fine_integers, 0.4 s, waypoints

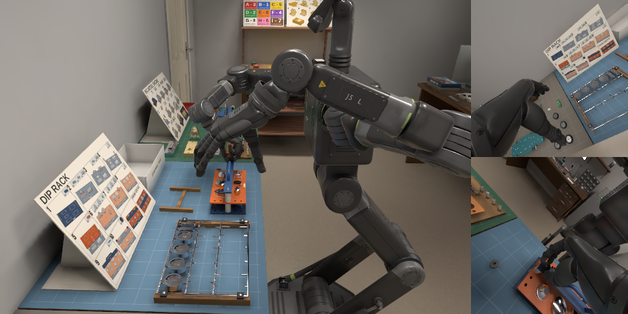R 340 -138 109, 0 0 -100, -96 -26 0, 12, tips 8 32 124, 30 56 125, 11 64 125, -10 42 62, -22 40 55. L 305 473 370, 0 0 -100, -100 0 0, 96, tips 15 12 123, 21 -106 124, 4 -106 125, -13 -107 122, -28 -104 102. Base. Camera 273 1121 687, 3 -91 -42, -100 -4 0
34020,-13818,10860,24957,-19055,-63,1243,818,3239,12442,3008,5567,12513,1064,6398,12545,-970,4197,6191,-2179,4050,5537,30470,47335,37030,-22223,22192,-61,9600,1503,1199,12309,2111,-10565,12424,398,-10618,12530,-1256,-10691,12154,-2815,-10436,10223,0,0,0

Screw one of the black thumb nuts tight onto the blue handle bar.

34032,-13833,10970,24886,-19096,57,0,1469,4342,12227,2463,5117,12380,903,5504,12328,-971,4197,6160,-2137,4050,5457,30471,47308,37037,-22239,22207,-39,9600,1502,1199,12309,2112,-10565,12424,398,-10618,12530,-1257,-10691,12154,-2816,-10436,10223,-18,30,3
